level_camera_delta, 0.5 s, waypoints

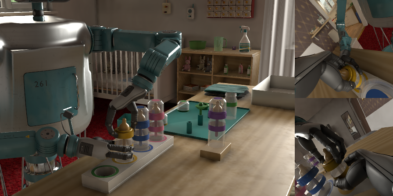R -77 416 995, 75 26 61, 63 0 -78, 48, tips 16 14 124, 21 77 125, 4 77 125. L -77 361 998, 0 100 0, 84 0 55, 50, tips 19 -12 125, 21 -77 126, 4 -77 126. Base. Camera 1291, 0 25 97, 100 1 0

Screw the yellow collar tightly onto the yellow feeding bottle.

R500500500500499500486t501542487i499472492m500485497 L500500500500534501485t493470493i499520496m501512497 B500500500
